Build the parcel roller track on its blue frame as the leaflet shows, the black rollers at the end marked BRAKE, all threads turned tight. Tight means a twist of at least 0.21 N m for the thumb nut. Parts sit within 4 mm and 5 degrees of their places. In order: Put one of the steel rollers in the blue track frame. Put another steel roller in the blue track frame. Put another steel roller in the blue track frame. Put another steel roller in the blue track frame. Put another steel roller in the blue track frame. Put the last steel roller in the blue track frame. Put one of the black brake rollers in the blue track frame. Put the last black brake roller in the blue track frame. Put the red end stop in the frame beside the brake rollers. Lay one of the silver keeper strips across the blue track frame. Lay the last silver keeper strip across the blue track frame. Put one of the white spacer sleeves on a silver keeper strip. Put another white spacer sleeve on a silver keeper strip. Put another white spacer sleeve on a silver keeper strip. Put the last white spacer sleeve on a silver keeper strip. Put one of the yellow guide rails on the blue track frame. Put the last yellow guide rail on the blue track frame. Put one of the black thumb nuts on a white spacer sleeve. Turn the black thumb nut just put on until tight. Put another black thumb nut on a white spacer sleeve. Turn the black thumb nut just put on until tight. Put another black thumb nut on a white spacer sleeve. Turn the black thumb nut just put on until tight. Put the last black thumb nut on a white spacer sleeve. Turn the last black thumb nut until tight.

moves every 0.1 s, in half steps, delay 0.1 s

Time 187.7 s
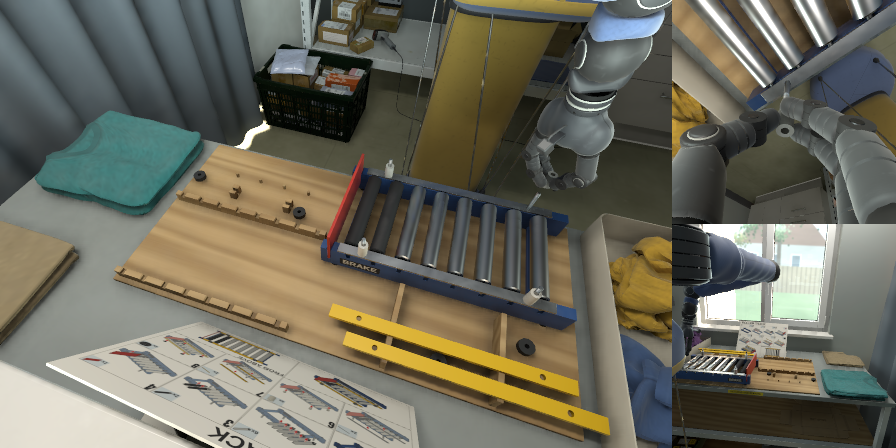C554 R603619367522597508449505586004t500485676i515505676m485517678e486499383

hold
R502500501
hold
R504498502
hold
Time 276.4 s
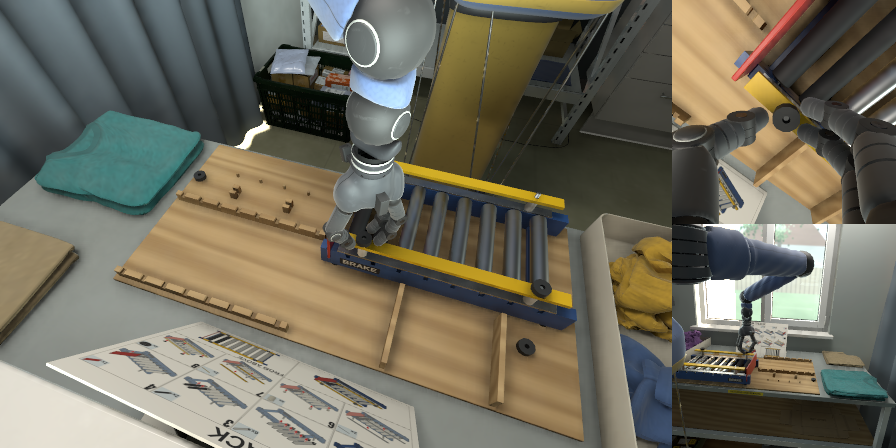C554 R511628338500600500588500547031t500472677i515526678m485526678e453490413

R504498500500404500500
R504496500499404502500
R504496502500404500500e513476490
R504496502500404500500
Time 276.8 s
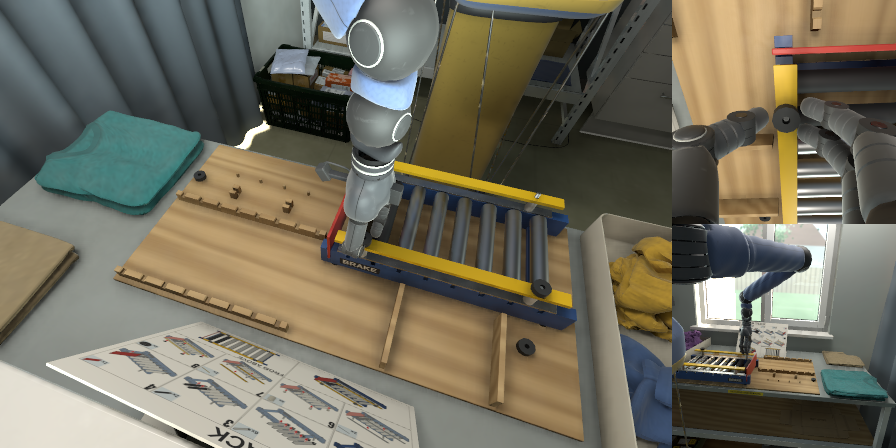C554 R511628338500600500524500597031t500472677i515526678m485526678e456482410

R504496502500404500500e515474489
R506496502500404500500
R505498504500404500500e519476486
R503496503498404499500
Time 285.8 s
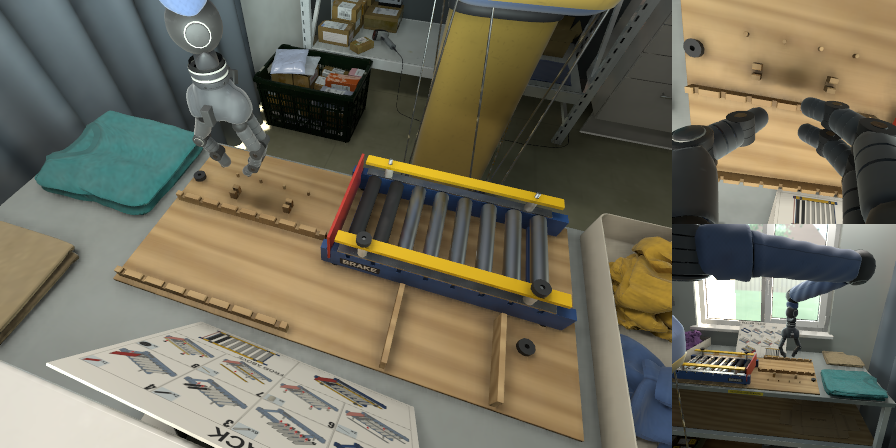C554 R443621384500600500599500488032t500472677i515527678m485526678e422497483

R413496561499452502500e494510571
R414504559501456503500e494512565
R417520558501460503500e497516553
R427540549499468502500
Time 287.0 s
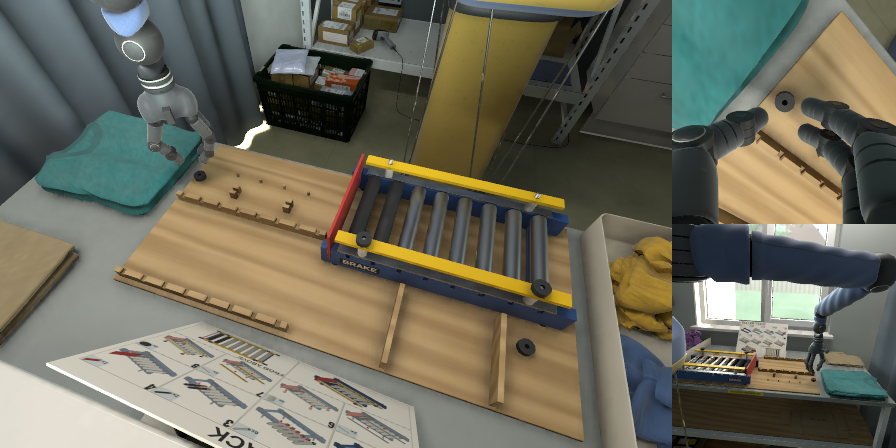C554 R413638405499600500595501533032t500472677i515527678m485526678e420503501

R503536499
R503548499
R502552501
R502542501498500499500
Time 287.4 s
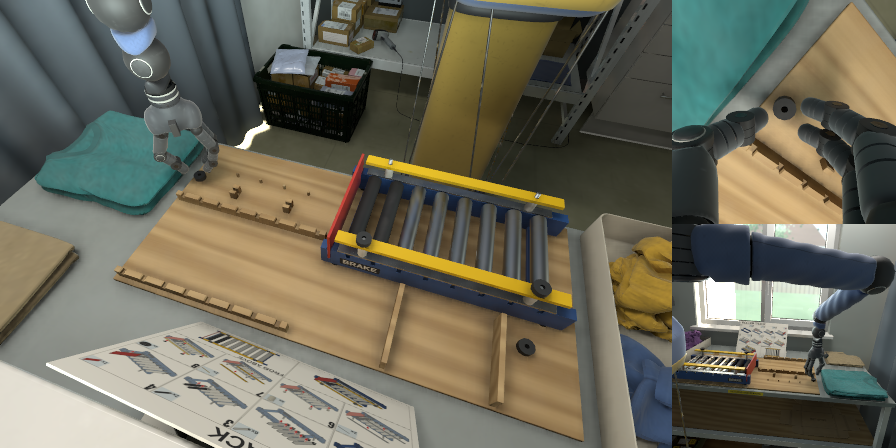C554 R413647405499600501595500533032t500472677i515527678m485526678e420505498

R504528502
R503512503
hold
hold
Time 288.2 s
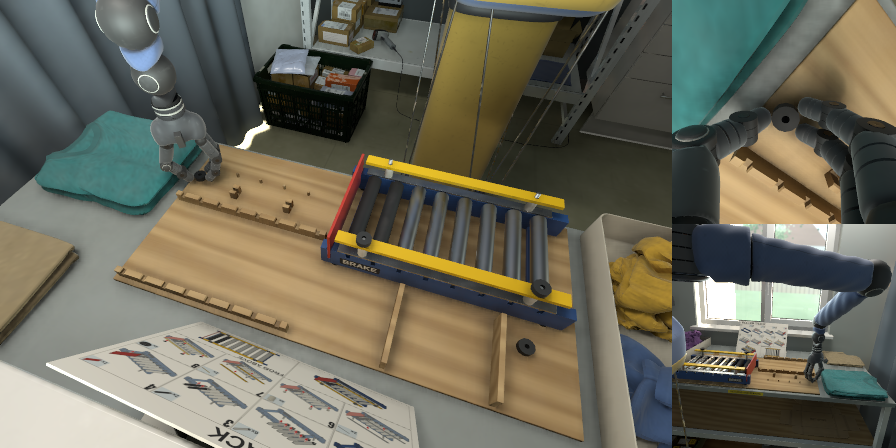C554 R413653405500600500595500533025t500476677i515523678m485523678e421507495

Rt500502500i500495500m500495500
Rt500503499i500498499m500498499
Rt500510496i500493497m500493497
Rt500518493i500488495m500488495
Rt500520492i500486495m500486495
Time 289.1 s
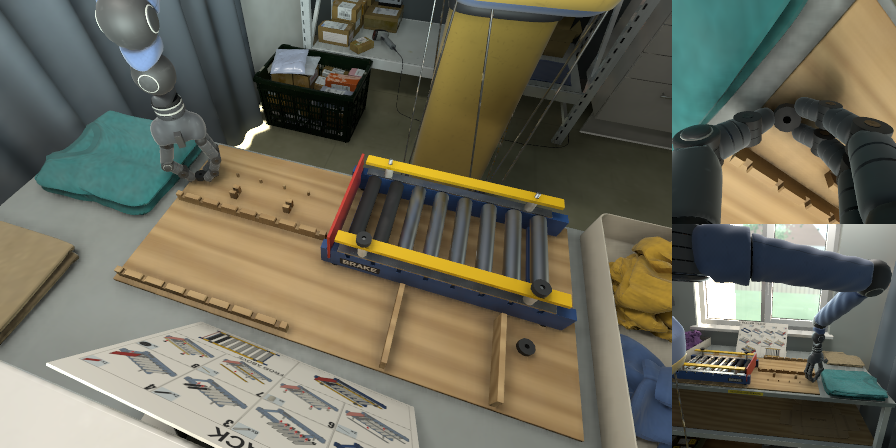C554 R413653405500600500595500533018t500479676i515520678m485520678e421507495

R506454500500496500500
R530444500500476500500
R557446498502454501500
R578458494502434501500
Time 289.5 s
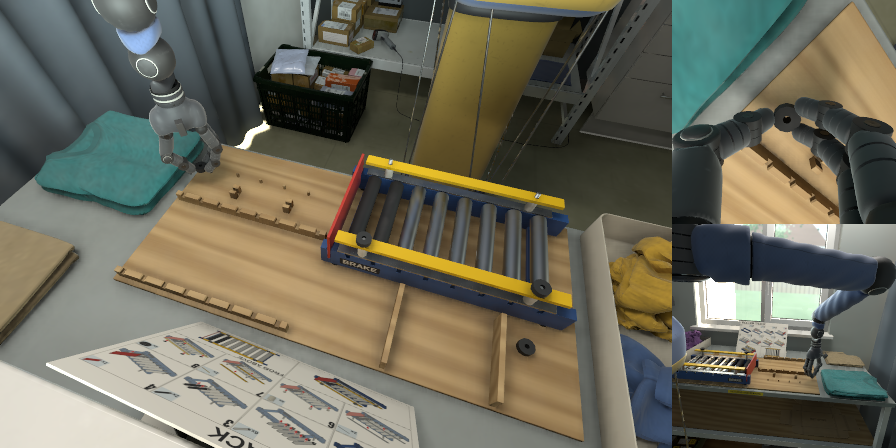C554 R419643404500600500587500549018t500479676i515520678m485520678e420505499

R592472493502422501500
R595478492500418500500
R594480494500418500500
R596480495503418499500e499492471
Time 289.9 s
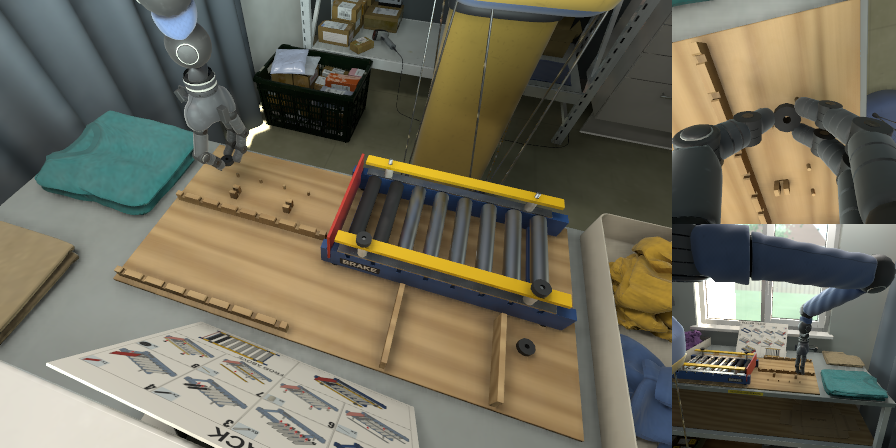C554 R439638402499600500542501591018t500479676i515520678m485520678e421504497

R596478493503418499500e501490466
R596478493501418498500e503488467
R596478495501416498500
R596476495500416500500
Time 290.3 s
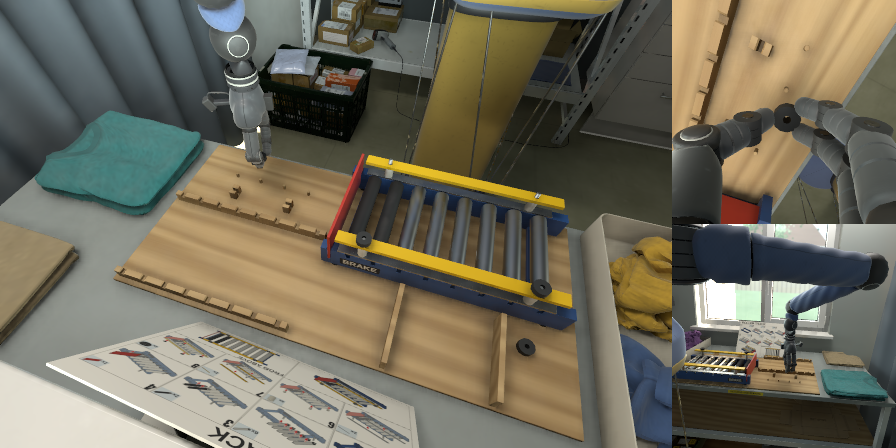C554 R458634401499600500487500599018t500479676i515520678m485520678e421502491

R596478495502418501500
R596480493503418499500e508488440
R595480490501418498500e510482439
R596480493501418498500
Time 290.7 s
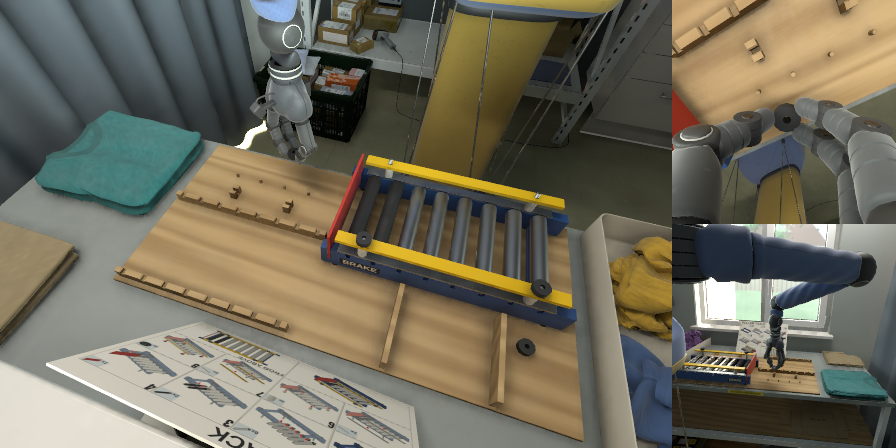C554 R479630399499600500429499571018t500479676i515520678m485520678e422499479

R595478497501418498500
R596476495500418500500
R596480495500418500500e524486423
R596480493503418499500e525482421
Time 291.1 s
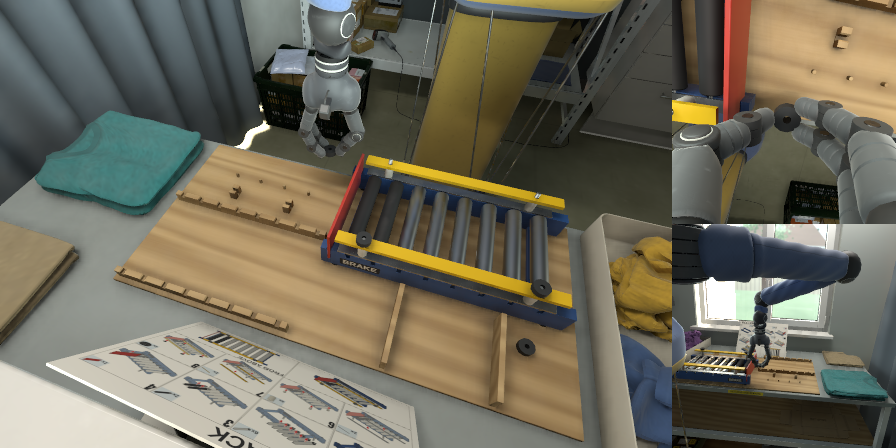C554 R502625397499600500400499506018t500479676i515520678m485520678e428495458

R595478492503418499500e529484421
R594478494500420500500e533488423
R588480496500424500500e536488424
R571484497501440498500e531486442
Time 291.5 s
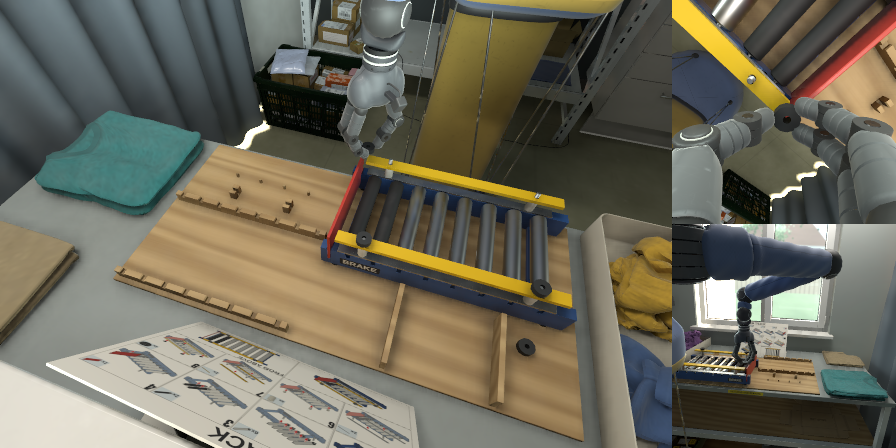C554 R522621395499600500415499447018t500479676i515520678m485520678e436491438

R548488499501460498500e518492467
R525494502501480498500e507500488
Re498506504
hold
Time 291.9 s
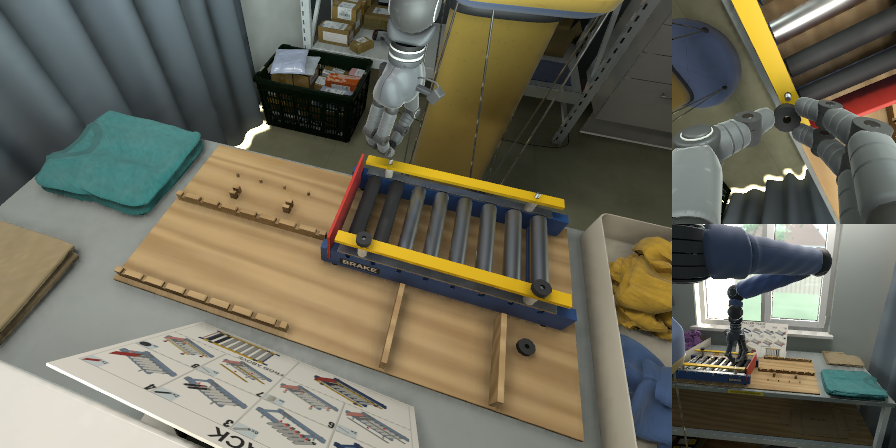C554 R529620395500600500427500432018t500479676i515520678m485520678e440490432

hold
hold
hold
hold
R502498501
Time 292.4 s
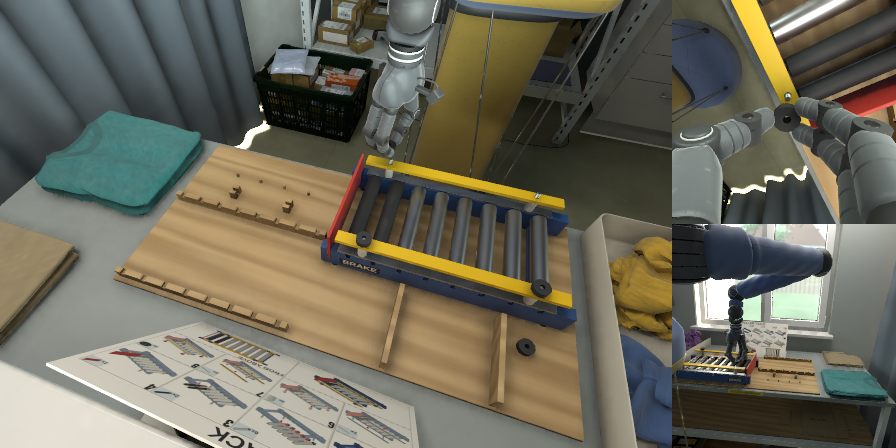C554 R529620395500600501427500432018t500479676i515520678m485520678e440490432

hold
hold
hold
R508504497499500502500
R512510492
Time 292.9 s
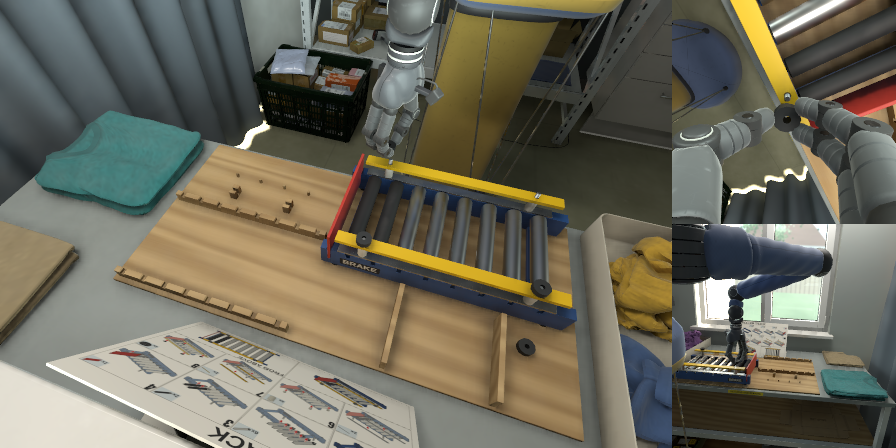C554 R528620395500600500427500432018t500479676i515520678m485520678e439490433

R514512488
R511512489
R508512497
R504512502
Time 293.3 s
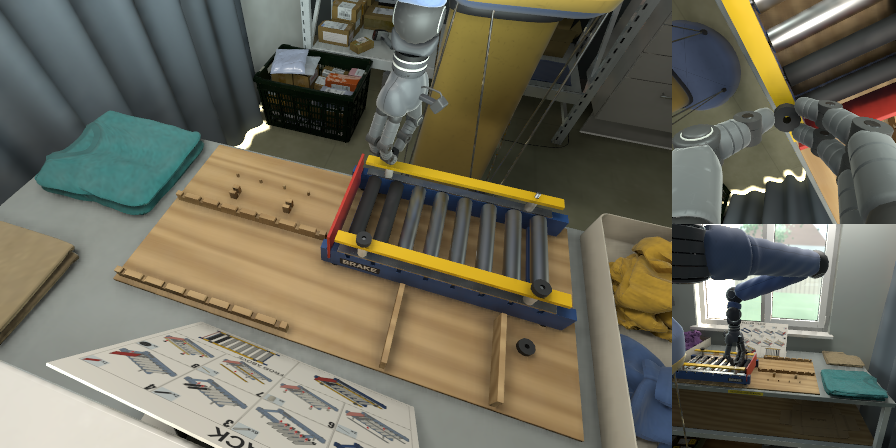C554 R531624392499600500427500432018t500479676i515520678m485520678e442492428

R501512503
R502512501
hold
R504500502
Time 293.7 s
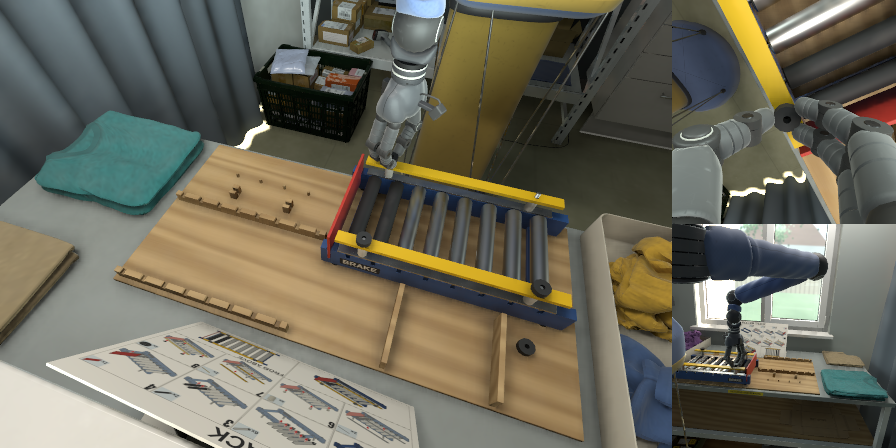C554 R530627392499600500427500432018t500479676i515520678m485520678e442494428

hold
hold
R504498500500534500500t500514495i500489496m500488496
R505498498500572500500t500511496i500491497m500491497e499506502
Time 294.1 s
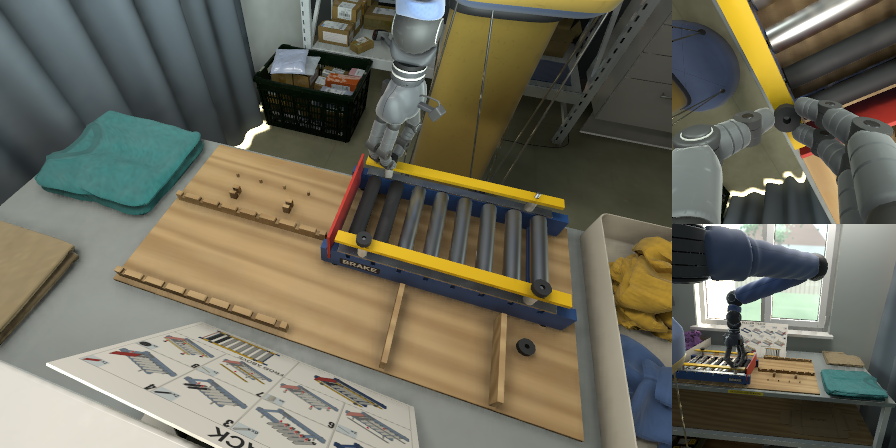C554 R530627392499600500424499435018t500479676i515520678m485520678e442494428

R505498498499586502500t500509497i500493497m500492497
R505498498499590502500t500507498i500494498m500494498
R505498498498594499500t500506498i500495498m500494498e494508508
R503496497498594499500
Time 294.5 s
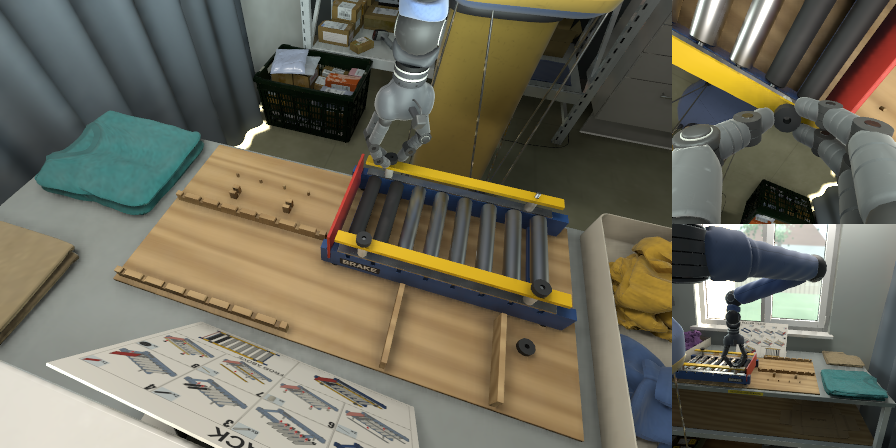C554 R531627392498600501400498504019t500479676i515520678m485521678e442496427

R503496497500594500500
R503498497500594500500e498510504
R503498497499594502500
R502498496499594502500
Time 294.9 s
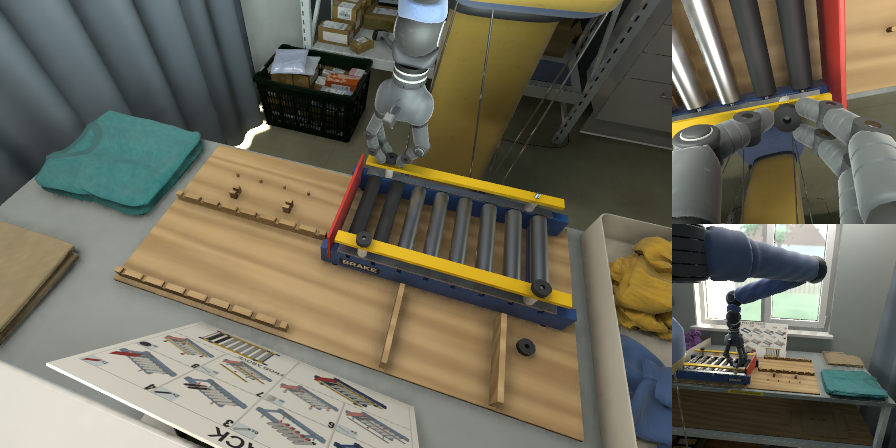C554 R531627391498600502427498569019t500479676i515521678m485521678e442497427

R501496498498596499500e491512516
R501496498498596499500
R501498498500596500500e493508512
R501496498500596500500
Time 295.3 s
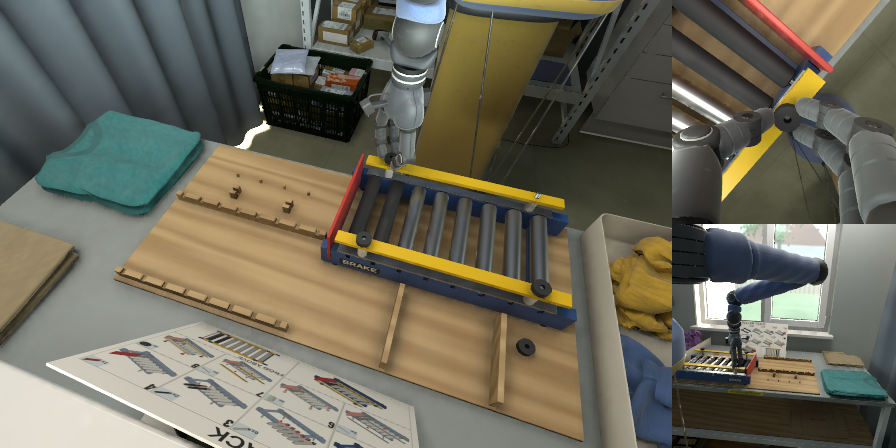C554 R530627391500600502492498600019t500479676i515521678m485521678e441499429

R500496500499598502500
R500496500499598502500
R502496501498596499500e491506516
R501496503498594499500
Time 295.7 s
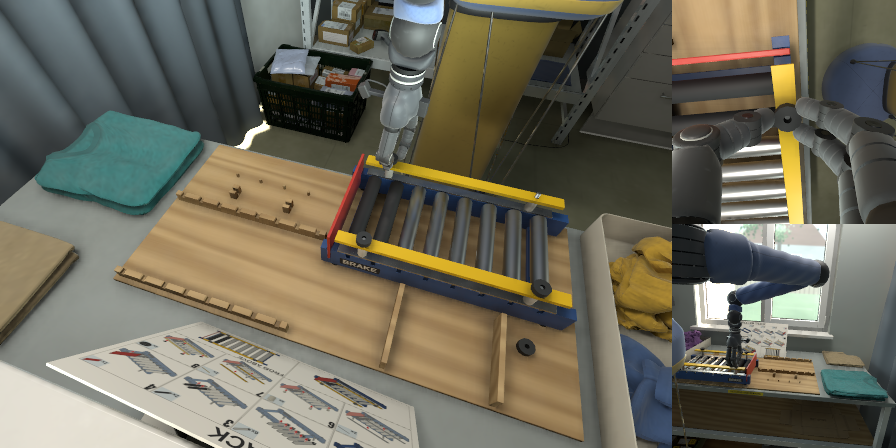C554 R529627391500600502562498579019t500479676i515521678m485521678e440501431

R501496503500594500500
R501496503500594500500e493508510
R501496503500592500500
R503496503500592500500
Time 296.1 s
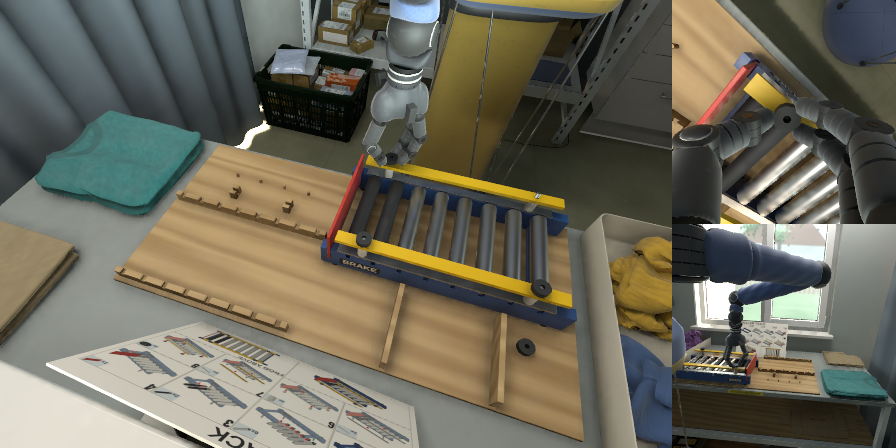C554 R529627391501600502596499527019t500479676i515521678m485521678e439503432

R503496503499592502500e494508508
R503496503499592502500
R506496502500592500500
R506496502498592499500e493506512
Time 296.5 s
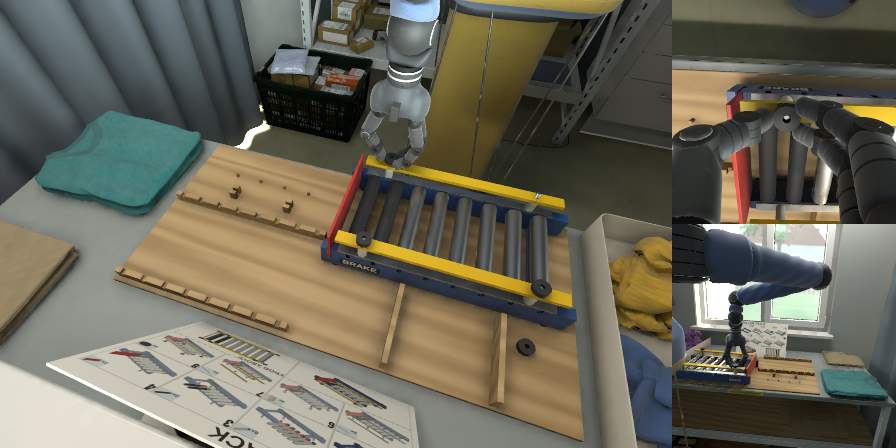C554 R529627392500600501591500458019t500478677i515520678m485520678e438504433

R503496503498592499500
R506496502500592500500e495504507
R506496502500592500500t500506498i500496499m500496499
R506496502500590500500t500503499i500498499m500498499e502478494
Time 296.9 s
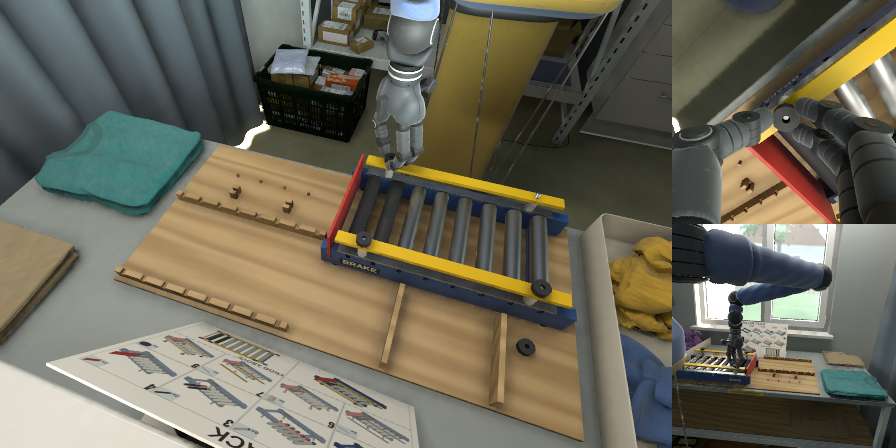C554 R530627392500600500533500405019t500478677i515520678m485520678e438506434

R506496502500584500500t500499500i500501500m500501500e504470491
R506496502500554500500t500498500i500502500m500502500
R504498502500520500500t500497500i500504500m500503500
Rt500496500i500504500m500503500
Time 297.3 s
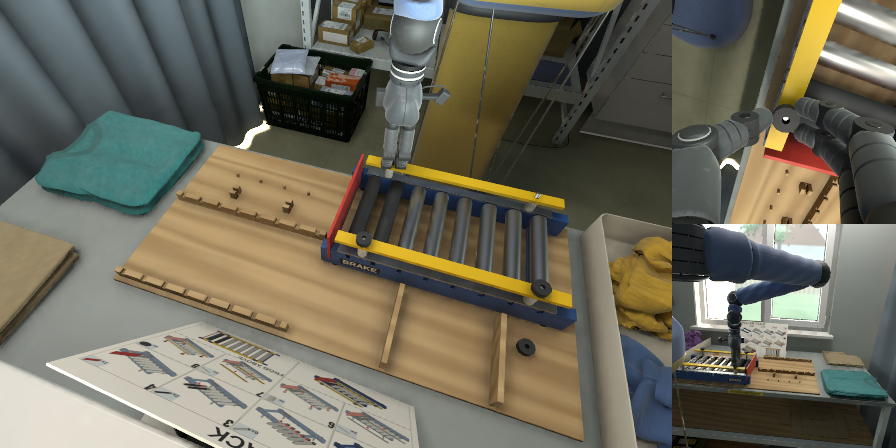C554 R530627392500600500492500400023t500476677i515521678m485522678e439502431

hold
R504496502500498500500i500502500m500502500
R502496501500470500500
R500496500502436501500i500501500m500501500e499496502
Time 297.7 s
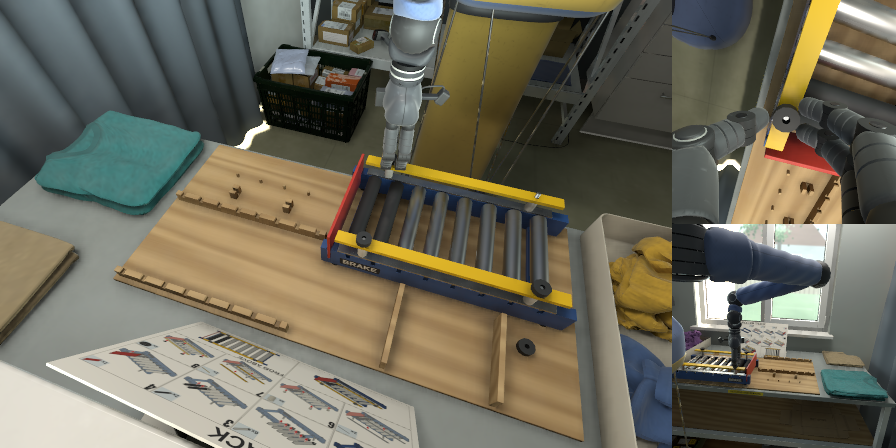C554 R530627392500600500501500400030t500473677i515525678m485525678e439502432

R500498500502418501500
R502498501500410500500e498492504
R501498503500408500500
R502496501500408500500
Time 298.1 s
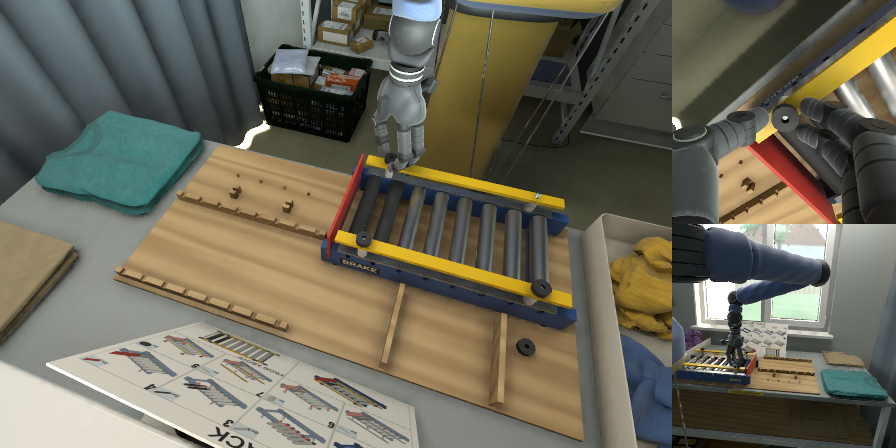C554 R530627392500600501563501422030t500473677i515525678m485525678e440500431

R502496501500408500500e498492504
R500498500501408503500
R503498499500408500500
R503498499500408500500e498494504
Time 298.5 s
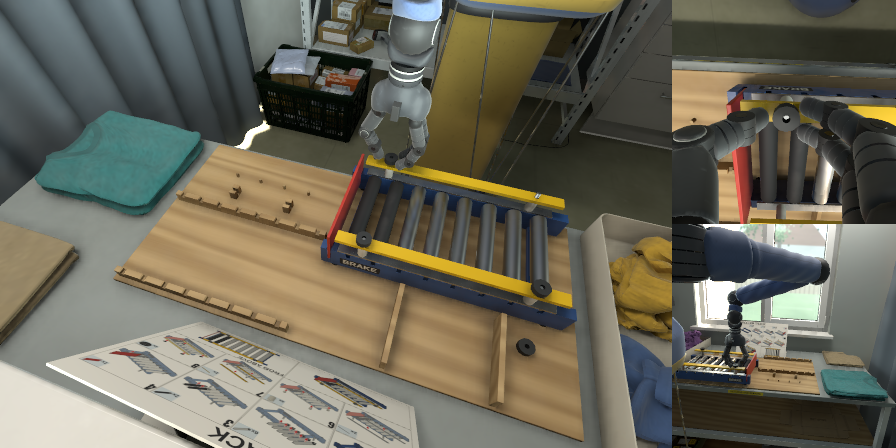C554 R529627392500600501598500483030t500473677i515525678m485525678e440499431

R503498499500408500500
R504496500500408500500
R502498501500408500500e498494504
R502498501500408500500
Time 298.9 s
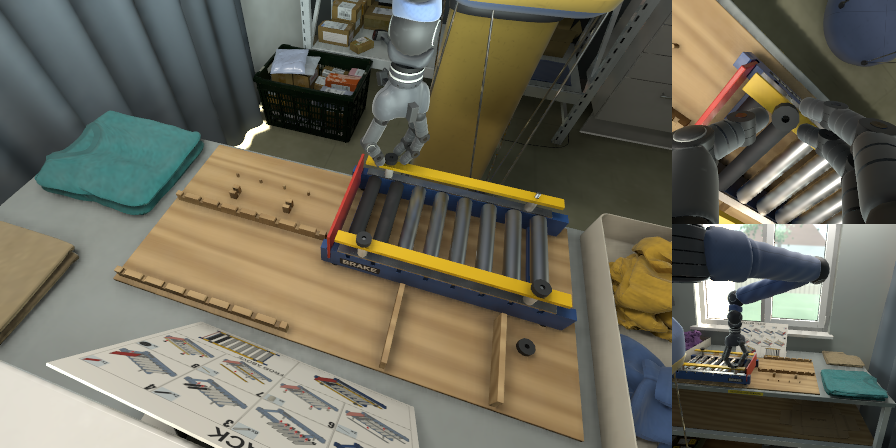C554 R529627392500600501586500551030t500473677i515525678m485525678e441497430

R504496500500408500500
R504496500500410500500e503494499
R504498500499410502500
R504498500500408500500e500490500
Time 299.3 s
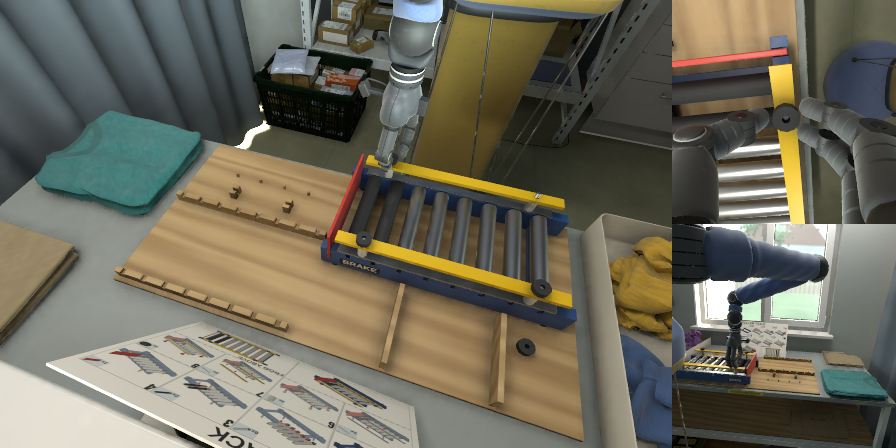C554 R530627391500600501540499592030t500473677i515525678m485525678e441496429

R504496502500408500500
R504496502500408500500
R506498502500408500500e499496502
R504498502500408500500
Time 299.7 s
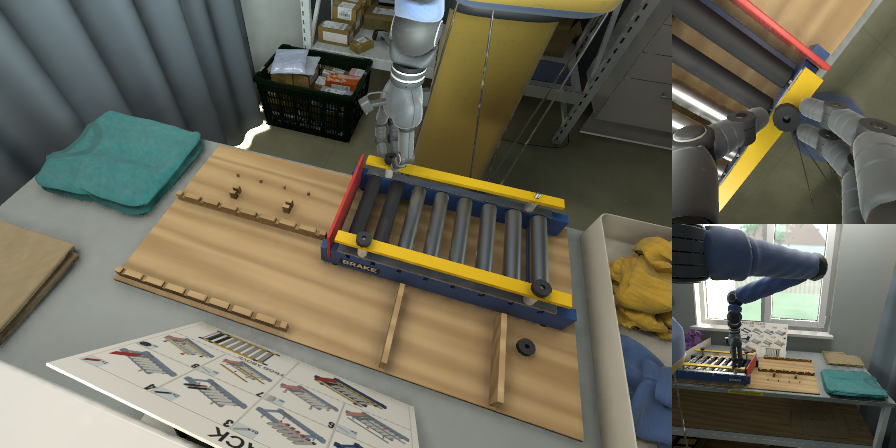C554 R530627391500600501462499592030t500473677i515525678m485525678e442493427

R504498502500408500500
R504496502500408500500e499490502
R503496503500408500500
R505498504500408500500
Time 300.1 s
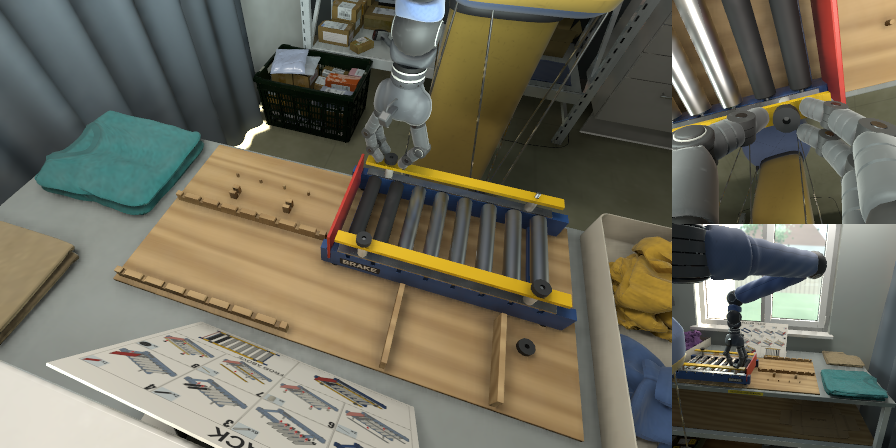C554 R530627391500600501411499545030t500473677i515525678m485525678e443491426

R503500503500408500500e498494504
R501498503500408500500
R503496503500408500500
R503496503500410500500e498492504
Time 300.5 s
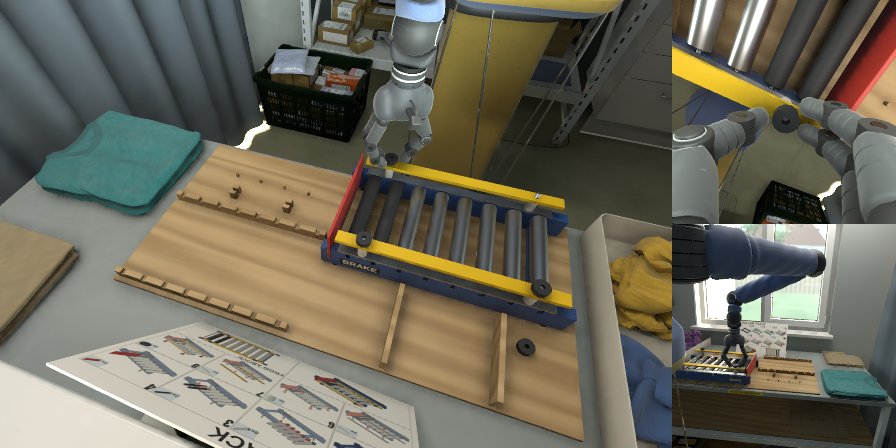C554 R530627392500600501403500475030t500473677i515525678m485525678e443490426

R503496503500414500500
R503496503500430500500t500505500i500496500m500495500
R501498503500464500500
R502498501500490500500t500505500i500496500m500495500
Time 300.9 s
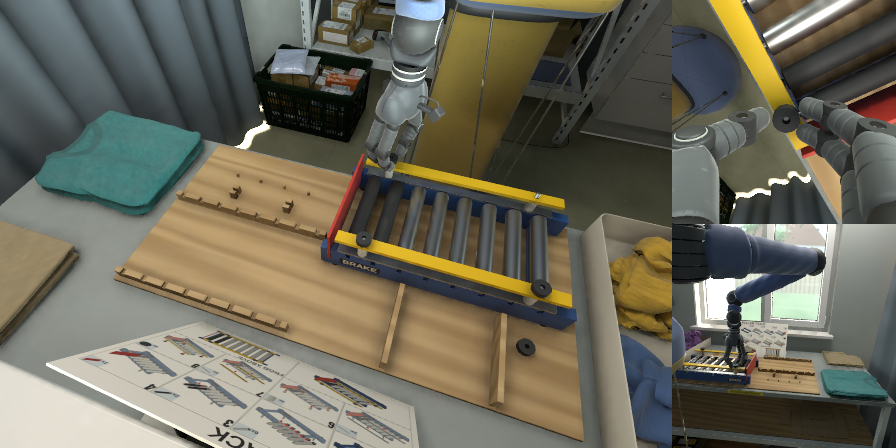C554 R530627392500600501427500432024t500476677i515523678m485523678e444489426

Rt500502499i500499500m500498499
Rt500506498i500497499m500496498
Rt500509496i500495498m500493497
R502498501500514500500t500509497i500495498
R502496501500546500500m500493498e498502506
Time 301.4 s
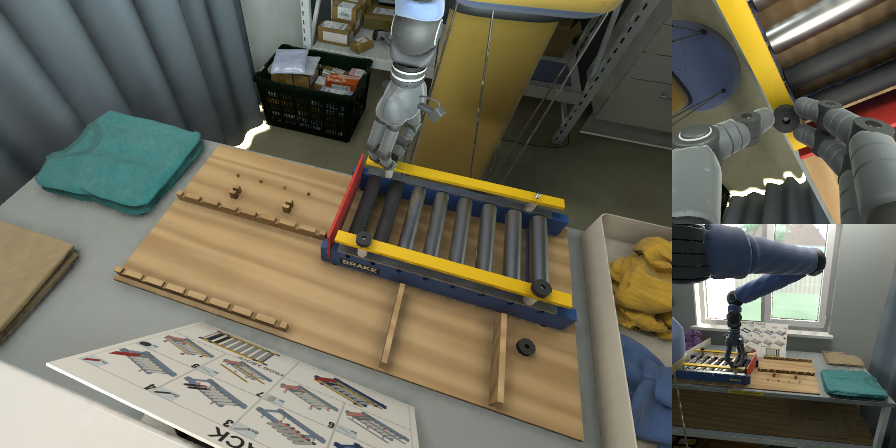C554 R530627392500600501424500435018t500479676i515519677m485521677e444489426

R503496499500574500500t500509497i500496499m500492498
R503496499500588500500t500510497i500495499m500492498
R501496498499592502500t500511496i500494498m500491497e495512507
R500498500499592502500
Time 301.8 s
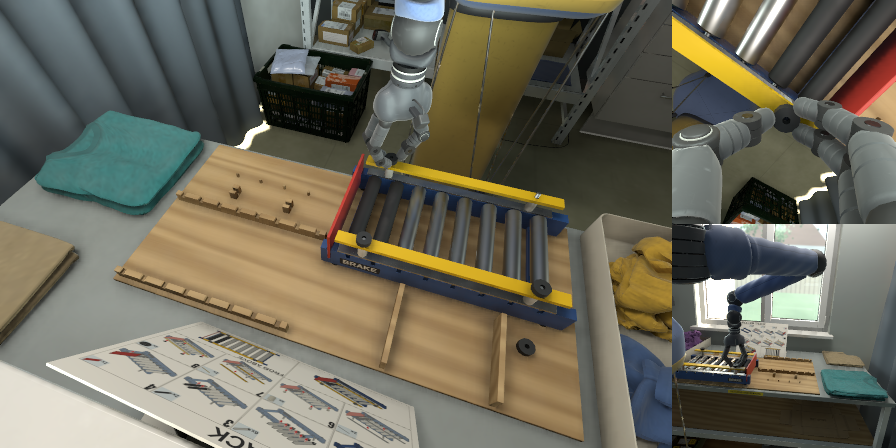C554 R530627392500600501400500492017t500479676i515518677m485520677e443491426

R500496500500592500500t500510496i500495498e493508510
R500496500500592500500i500496499m500493498
R500498500499592502500t500509497e495510507
R499496502499592502500i500497499
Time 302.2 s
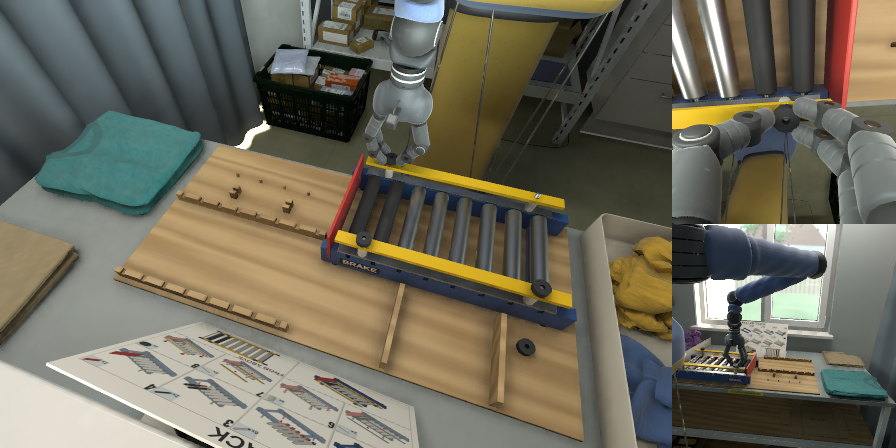C554 R530627391500600501420499559017t500479676i515518677m485520677e443492427

R499496502500592500500t500508497m500494498e493510512
R499498502500592500500
R499496502499592502500t500508497e494510508
R498496504499592502500i500498499m500495498e494506508
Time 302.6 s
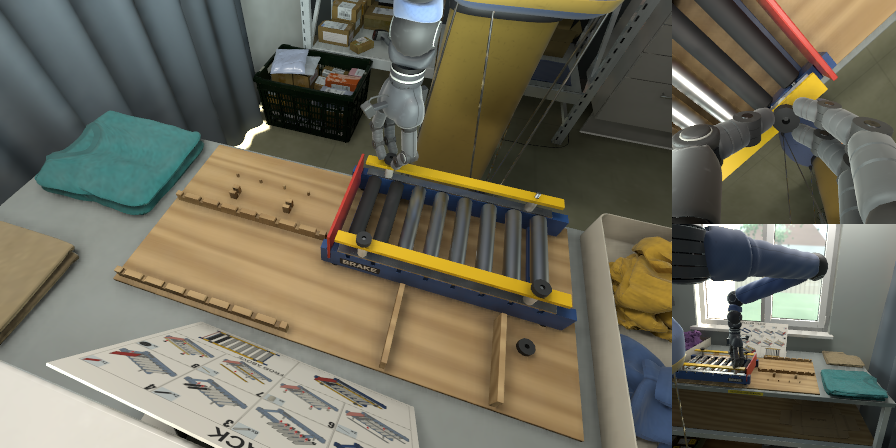C554 R530627391500600501478499598018t500479676i515518677m485520678e442494428

R500498504500592500500
R500498504500592500500e493506510
R500496504499592502500i500497499m500494498
R500496504499592502500i500496499
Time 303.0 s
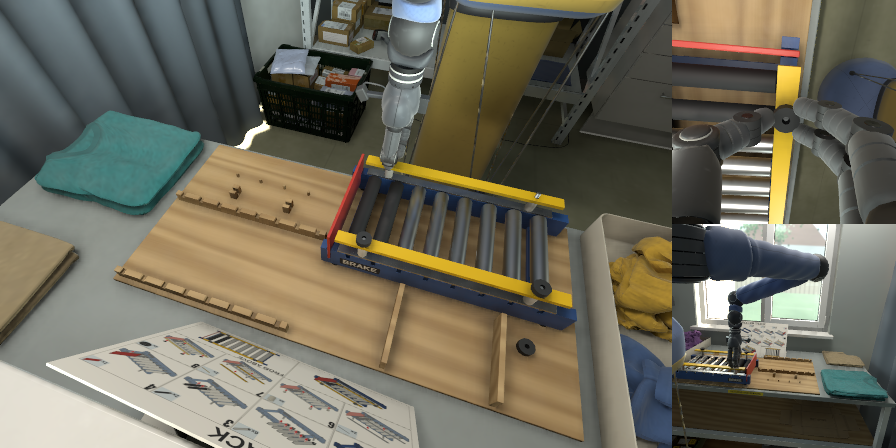C554 R529627391499600501547500588018t500479676i515519677m485520677e441496429

R502496505500592500500t500509497i500495499m500492498e493512512
R502498505500592500500
R502496505500592500500e493508510
R502496505500592500500
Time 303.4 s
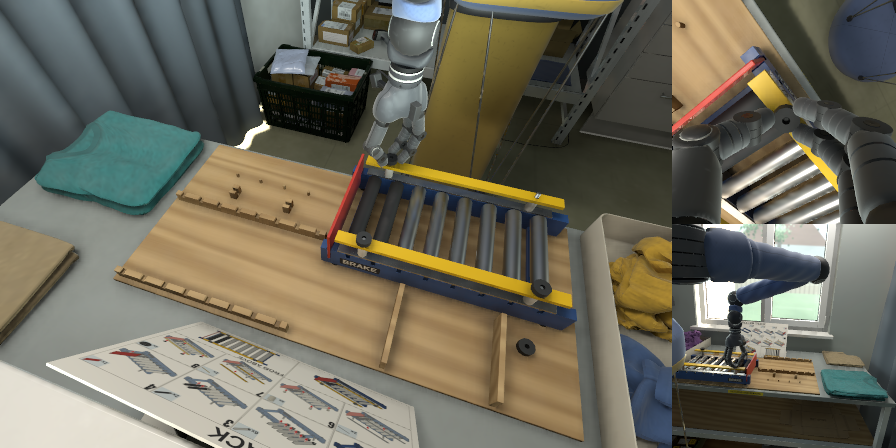C554 R529627392500600501593500536018t500479676i515518677m485520678e440498430

R504498506500592500500t500508497i500496499m500493498e493510510
R504498506500592500500t500507498i500497499m500494498
R505498504500592500500t500506498e498508506
R505496504500592500500
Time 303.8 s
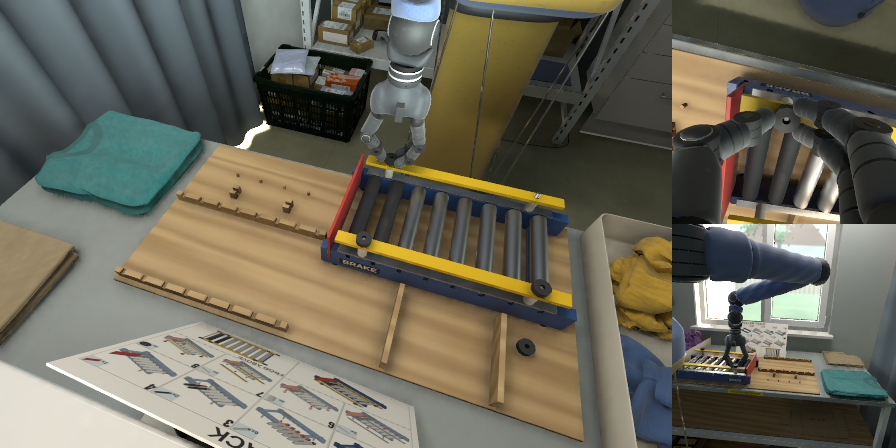C554 R529627392500600501594500466018t500479676i515519677m485520678e440499431

R505496504500592500500t500505498i500498499m500495499e498508506
R505498504500592500500
R506498502500592500500e498508504
R506498502500592500500t500504499m500495499
